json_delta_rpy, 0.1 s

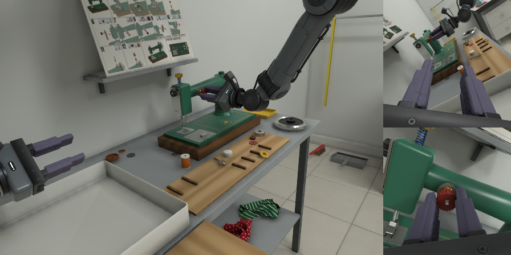R 274 -231 197, 100 1 0, 1 -83 56, 25. L 153 327 225, 1 -100 0, -72 -1 -69, 38. Base. Camera -373 507 449, 66 -66 -36, -73 -68 -7

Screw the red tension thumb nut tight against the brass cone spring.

{"right": {"grip": 0.43}}
